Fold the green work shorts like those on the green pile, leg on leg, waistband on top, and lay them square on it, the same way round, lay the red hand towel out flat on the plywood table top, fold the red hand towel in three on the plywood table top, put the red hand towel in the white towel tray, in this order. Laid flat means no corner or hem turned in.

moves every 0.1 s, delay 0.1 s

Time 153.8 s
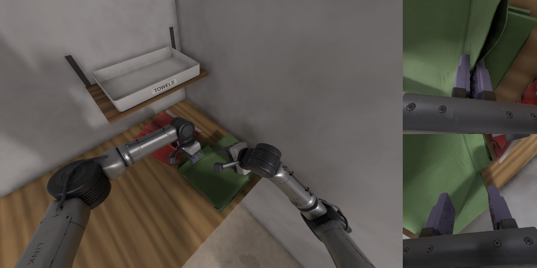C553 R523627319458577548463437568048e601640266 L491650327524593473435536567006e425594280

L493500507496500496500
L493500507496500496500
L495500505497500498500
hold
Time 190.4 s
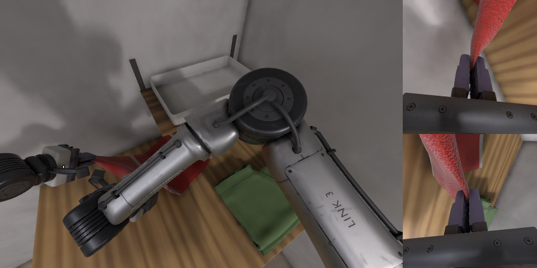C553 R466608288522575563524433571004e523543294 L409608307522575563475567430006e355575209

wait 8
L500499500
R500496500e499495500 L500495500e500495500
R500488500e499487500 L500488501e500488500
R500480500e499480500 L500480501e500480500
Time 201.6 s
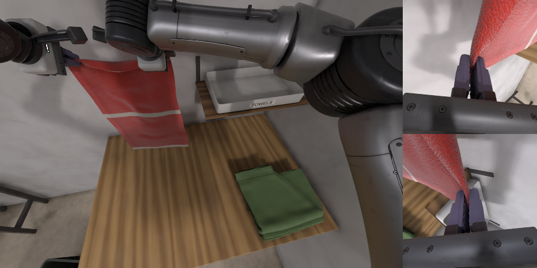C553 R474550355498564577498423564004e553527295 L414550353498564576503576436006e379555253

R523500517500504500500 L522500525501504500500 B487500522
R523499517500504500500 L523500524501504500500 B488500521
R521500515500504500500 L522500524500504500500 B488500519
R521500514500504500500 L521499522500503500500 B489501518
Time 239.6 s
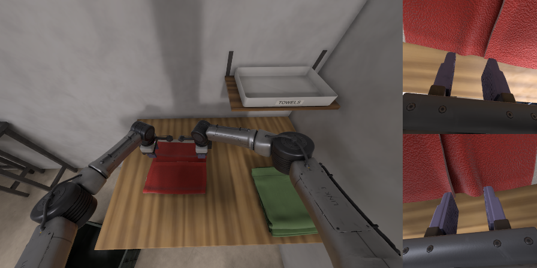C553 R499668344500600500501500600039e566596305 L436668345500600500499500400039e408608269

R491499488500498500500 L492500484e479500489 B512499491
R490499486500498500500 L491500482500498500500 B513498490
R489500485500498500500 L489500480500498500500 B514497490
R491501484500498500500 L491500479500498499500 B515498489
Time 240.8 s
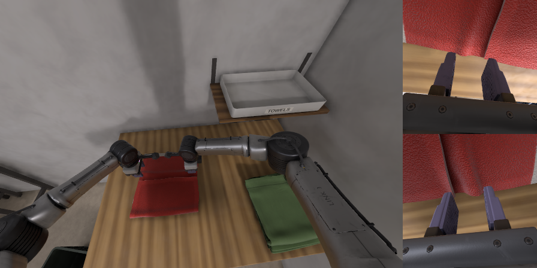C553 R487668324500600500492500600039e562596305 L425668319500600500509500400039e383610249

R494500489 L494500486499499500500 B509499494
R497501491500499500500 L497501489499499499500 B507499495
R498500494 L499500492500499499500 B505500496
R498500496500499500500 L498500495 B504500497
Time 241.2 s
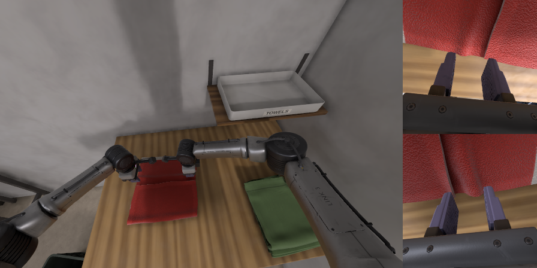C553 R485668321500600500490500599039e561596305 L423668314500600500510500401039e380610246

hold
hold
hold
L500500499
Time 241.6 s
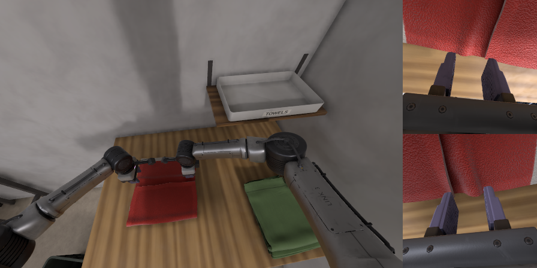C553 R485668320500600500489500599039e561596305 L423668314500600500510500401039e380610245

hold
hold
hold
hold
hold
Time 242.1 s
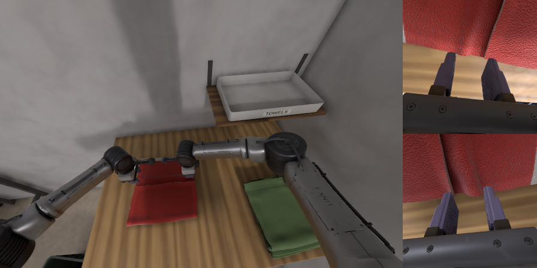C553 R485668320500600500489500599039e561596305 L423668314500600500510500401039e380610245

R499502512 L500502512
R498504524499499500500 L500504524499501500500
R497504528 L501504529499502500500
R497504526 L500504527
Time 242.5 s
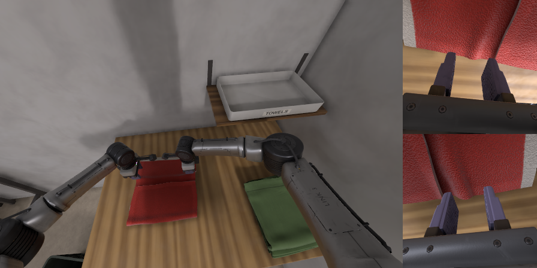C553 R484669328500600499489501599039e558597304 L423669322500600499509499400039e385611251

R497506523499499500500 L499505523500502500500
R498507521 L499506521499502500500
R498506520500499500500 L500506520
R498506519500499500500 L500506519500501500500
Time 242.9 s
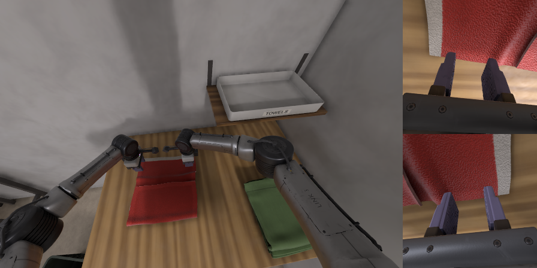C553 R483672338500600498487502599039e552600303 L423672331501600497507497400039e393611258

R498507516 L499507516500502500500
R498508514499499500500 L498508514499502501500
R498508512 L499509512
R498509512499500499500 L499509512499500500500
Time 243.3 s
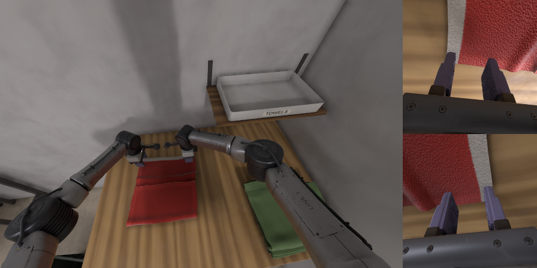C553 R482675344500600496486504599039e545602301 L422675338500600496505496400039e400612263

R499510510 L498510511
R498510508499500500500 L498510509499500500500
R499509507499500500500 L499509506499500500500
R500509505 L500508504499500500500
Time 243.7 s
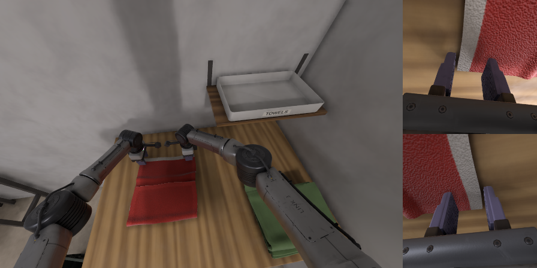C553 R482679348501600494486506599039e537605298 L422680342501600494505494400039e407612267

R500507502 L500506502
R499505500500500500500 L501505501
R500504500 L500504500
R500503500 L499504500
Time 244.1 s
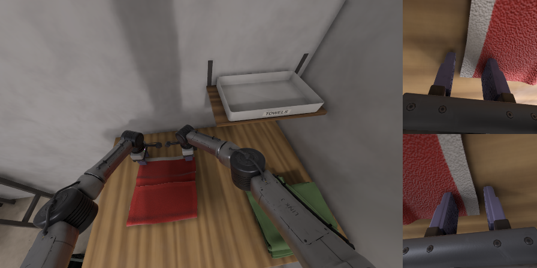C553 R482682349501600494486506599039e534606297 L422682342500600494505494400039e410613268

R500502500
R500502500
hold
hold
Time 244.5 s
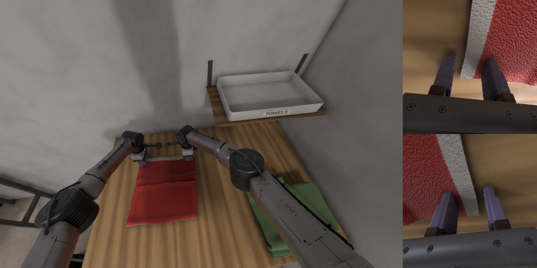C553 R482682349501600494486507599039e534607296 L422682342501600494505494400040e410613268

R500502499500500500496 L500502499500500500495
R500502498499500500491 L500502498499500500490
R501502497 L500502497
R501502496499500500486 L501502496499500500491
R501502496498500500500 L501502496498500500500
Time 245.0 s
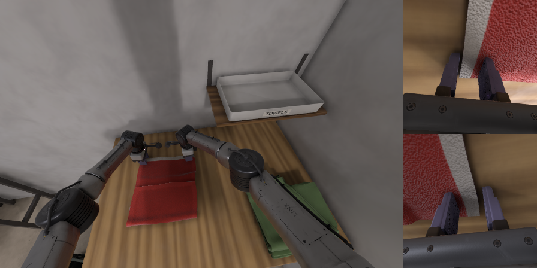C553 R482682348501600492486508599027e534607296 L422682342501600492505492400026e410613268

R501502497498500500493 L501502496498500500494
R501502496498500499500 L501502495497500500500
R501502495497500499495 L500502495497500500495
R501502495497500500500 L501502496497500500500
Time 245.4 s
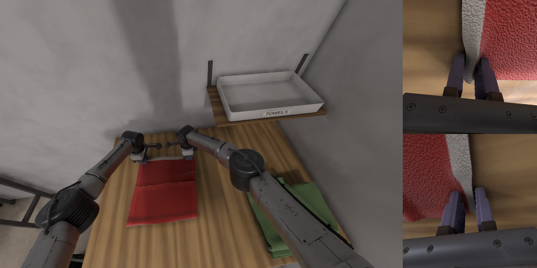C553 R482682347502599489486511598015e533607296 L422682341501599489505489401015e411613268

R501502496498500500495 L500502496498500500496
R502502495 L501502496
R501502495499500499497 L500502495499500500497
R502502496 L501502495
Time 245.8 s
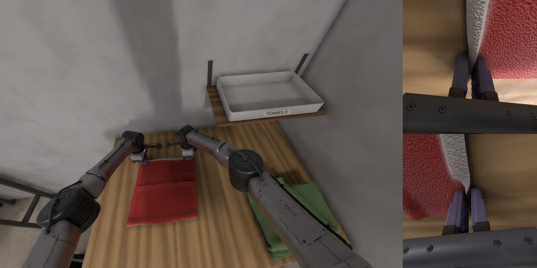C553 R482682346502599487486513598006e533607296 L422682339500599486505486401007e410613268

R501502497500500500500 L500502496
hold
R502502497
hold
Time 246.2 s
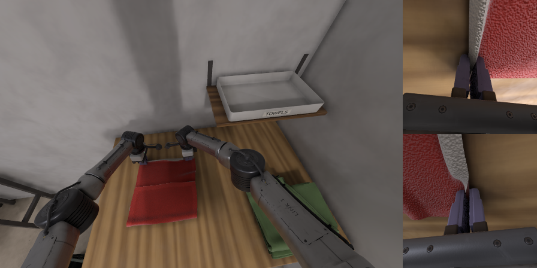C553 R482682345502599487486514598005e535607296 L422682339501599486505486401006e410613268

R501502498500500500490
hold
hold
hold
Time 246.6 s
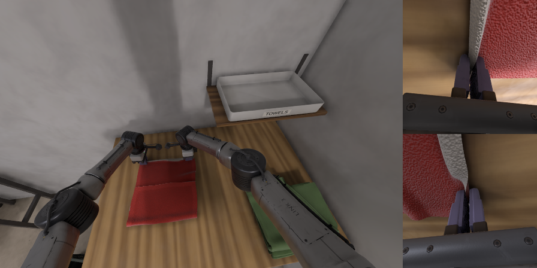C553 R482682345501599487486513598004e535607297 L422682339501599486505486401006e410613268

hold
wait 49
R501501499502500500500 L500500497503499500500
R501499498505501500500e513495506 L499499497505499500500e483499492
R501498497506501500500 L498497496506499500500
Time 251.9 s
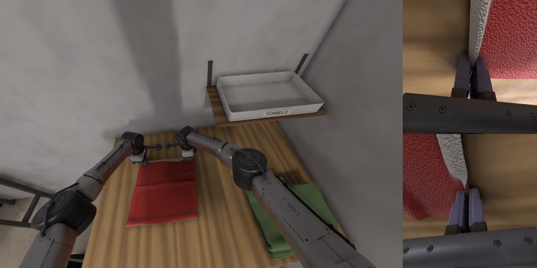C553 R482681345501599490487510599004e538606298 L422682338501599490505490401006e406613266

R501496498506500501500 L499495498506499500500
R501494498506500501500 L500494497506499501500
R501493496505501501500 L500494496505499501500
R500493496505501501500 L499493496505500500500
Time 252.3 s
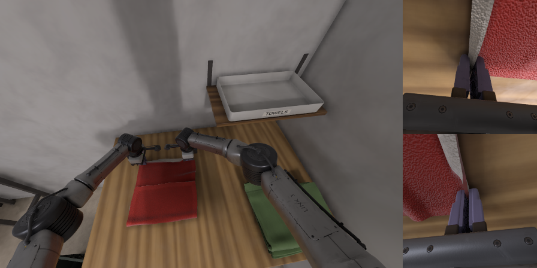C553 R482679343500600499487501599004e545604301 L421679337500600499507499400006e399613262

R499492496505500501500 L499492496505500500500
R500490495505500500500 L499490495505499500500
R500489493505500500500 L500489493505499500500
R501487491505501501500 L500487491505500500500
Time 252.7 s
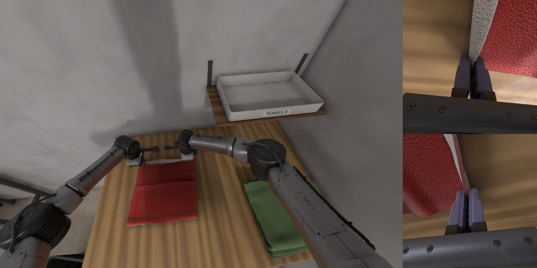C553 R482675341500600506487494599004e550600303 L421675335500600506508506401006e393612257

R501485489505501501500e514486506 L500485489505500500500
R501483488505500501500 L500483487505499501500
R501482486505500500500 L501483486505499501500
R502482485505501500500 L501482485505500500500
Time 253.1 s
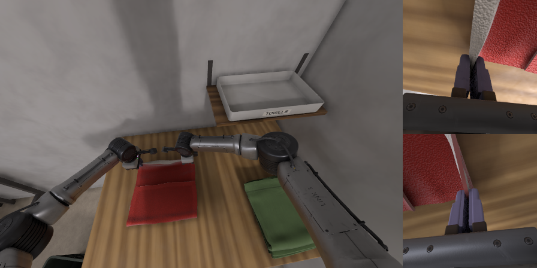C553 R483667336498599514488486598004e557594305 L421667329498599515508515401006e385610251

R502482484504501501500 L501482484504500500500
R501483484504500501500 L501483484504500500500e484490487
R501483484504500500500 L501484484504500500500e485491487
R501485484504500500500 L500485484504499500500
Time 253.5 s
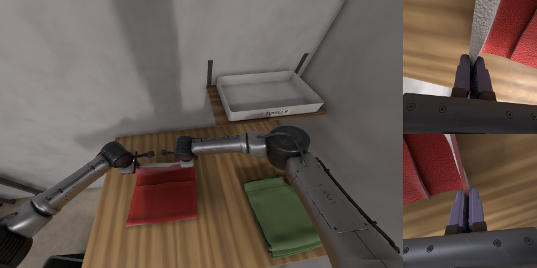C553 R483660329497598521489479597004e561589306 L422660322498598521508521403006e378607245

R501487485504500500500 L501487484503499500500
R502489486503500500500 L501489485503500501500
R501490486503501500500 L501490486503500501500
R501491486503501500500 L500491487503499500500
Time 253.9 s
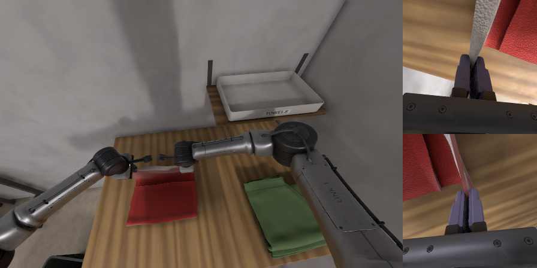C553 R484654322497597526490474596004e563586307 L422654315497597526509526404006e373605239

R501492485503500500500 L500492486503499500500
R501494485503500500500e501493501 L501494486503499500500
R501496485503500500500 L501496486503499500500
R500499486503500501500 L500499485503500500500
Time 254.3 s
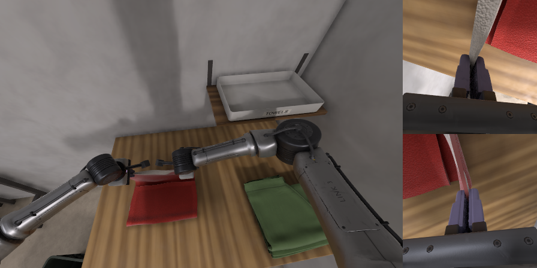C553 R484652315497595530490469595004e564584307 L423652309497595531510531405006e370605234

R500503486503500501500 L501503485502500500500
R501507484502500500500 L501507485502500501500
R502509484502500500500 L501509485502500501500
R501511485502500500500 L501511484502500500500
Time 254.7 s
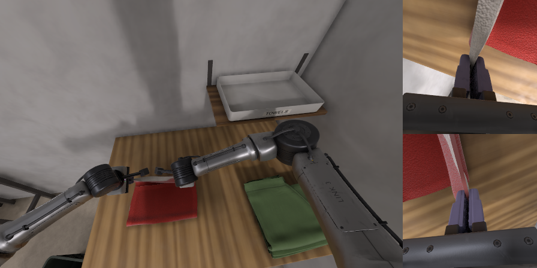C553 R485654309496594534490466593004e563586307 L423654303496594534510534406006e368606229

R501512485502500500500 L501511485502500500500
R501511485502500500500 L501512485502500500500e496500489
R501512485502500500500 L501512485502500500500
R501514485502500500500 L501514485502500500500
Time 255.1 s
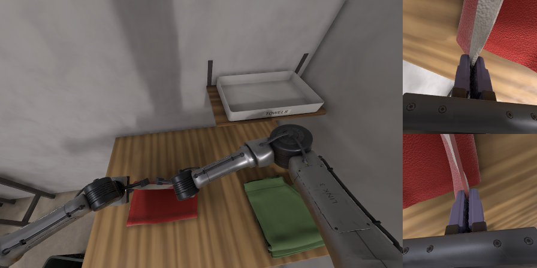C553 R485660302496593537490463592004e562591306 L424660296496593537510537408006e366607224

R501515484503500500500 L501515484502500500500
R502515484 L501516484502500500500
R501516485502500501500 L501516485502500501500
R501515486502500501500 L501515486502500501500
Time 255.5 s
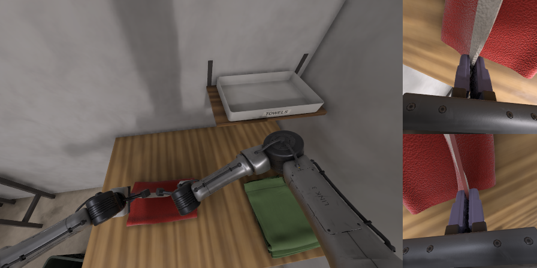C553 R485666296496592540490460591004e560596305 L424666289496592539510540409006e365609219

R501514487502500500500 L501514487502500500500
R501512488502500500500 L500512488502500500500
R501511490e494506498 L500510490
R501509491501500500500 L501509491501500500500
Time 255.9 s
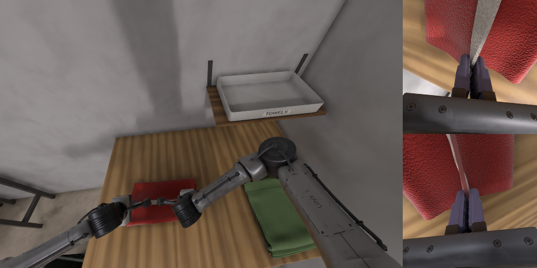C553 R486672290495591542491458590004e557601303 L424672284495591542510542410006e365611214

R501508493 L501508492501500500500
R500507493501500500500 L500507493501500500500
R500506493 L500506494501500500500
R500505495501500500500 L500505495
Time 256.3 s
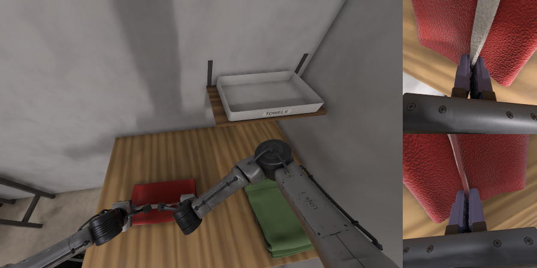C553 R486675287495590543490457590004e556603302 L425675281496590543510543410006e365612212

R501504496501500500500 L500504495
L500502497501500500500
hold
hold
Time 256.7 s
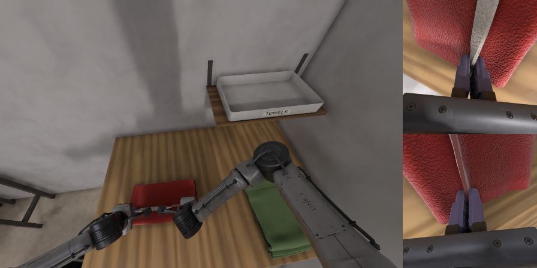C553 R486676286495590543490456589004e555604302 L425676279496590544510544411006e365613211

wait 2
R500500500
L500500500499500500500
R500501498499500500500 L500501499
R500501497497500500510 L500501497497500500506
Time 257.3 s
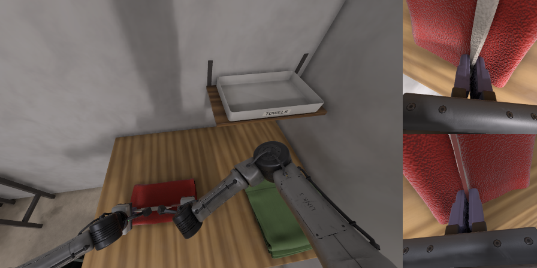C553 R486676286495590543490456590004e555605302 L425676279496590543510543410006e365613211

R501501496495500499508 L500501495494500500500
R501500496493500499515 L500500496492500499513e499495507
R500499496490500499500 L500499497491500499500
R500499496489500499522 L500499496489500499507
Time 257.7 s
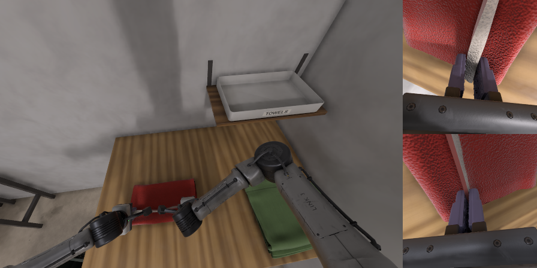C553 R486676284496594535490465593009e557604302 L425676278497594535510535407019e364611213

R500499496489500499500 L501499495488500499500
R501500495489500499521 L501499495489500499507
R501500495490500499500 L501500496490500499500
R500499496491500499511 L501500496492500499507
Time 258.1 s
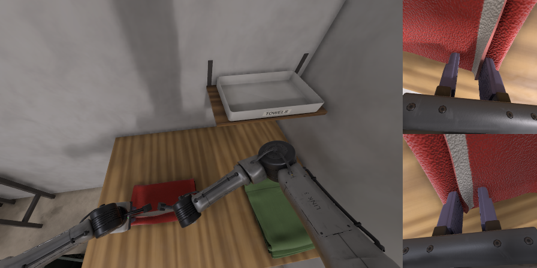C553 R487676282498598519490481598033e560604302 L425676275498598518510519402033e365611217

R500499496493500499500 L500499496494500499500
R500500496496500500507 L500500496496500499507
R501500496497500500500 L500500496497500500500
R501500496498500500507 L501500496498500500507
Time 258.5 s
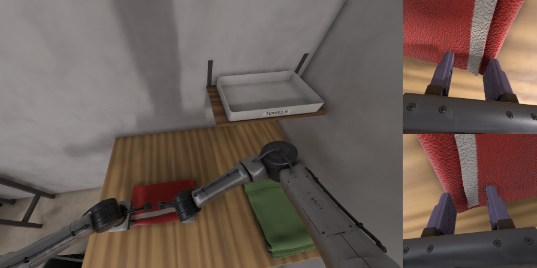C553 R487675280499599510489490599047e561604302 L425676274499599510511510401047e365610218

R501500496 L501500496
R500500497 L500500496
R500499497 L500499497
R500498498 L500498498
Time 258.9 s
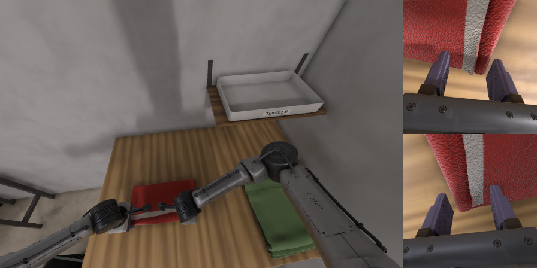C553 R487675279499600509489491599054e561605302 L426675272499600509511509401054e365610217

R500497499 L500497499
R500497499 L500497499
R500496498501500500500 L501496499
R500495498 L502495498501500500500
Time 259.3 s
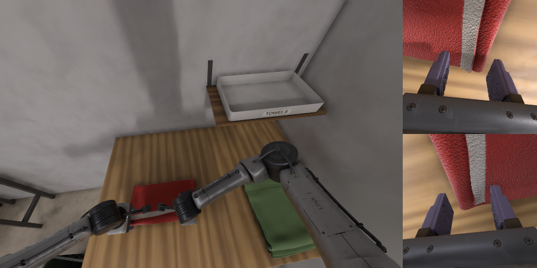C553 R487674278499600509489491599054e560604302 L426674271499600509511509401054e365610216

R499494498501500500500e496493502 L502494499502500500500
R497492498502500500500e495493502 L502492499
R496491498e495494502 L503491499501500500500
R496490498501500500500e496495502 L504490499501500501500
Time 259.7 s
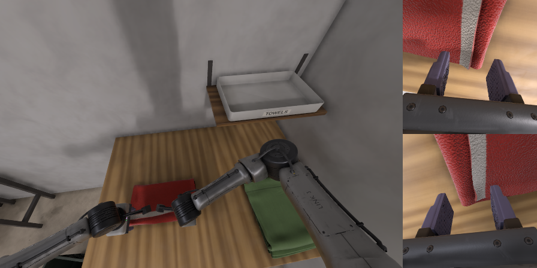C553 R486671277499599511489489599054e559602303 L427671271499599511511511401054e364609216

R497489498501500500500 L504489499502500501500
R496488499502500500500 L505488500
R495488498 L505488500501500500500
R496490498 L504490500
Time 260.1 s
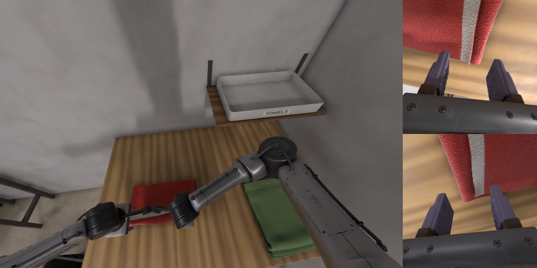C553 R484666276499599514489486599054e557599304 L429666271498599513510513401054e364608217

hold
R500499500
hold
hold
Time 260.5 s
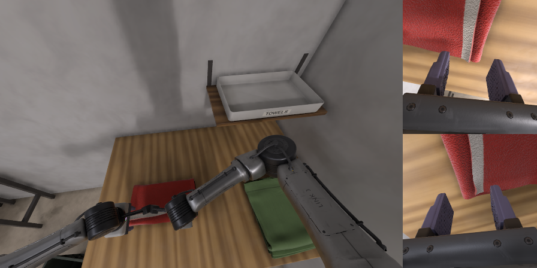C553 R484664276499599514489486599054e556599304 L429664271498599514510514401054e364608217

L500500500
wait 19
R498506501500500500503 L499506501
R497512502500500500505 L499512501500500500503e501501501
R497514502499499500500 L499514501
R497514502499499500508 L499513501
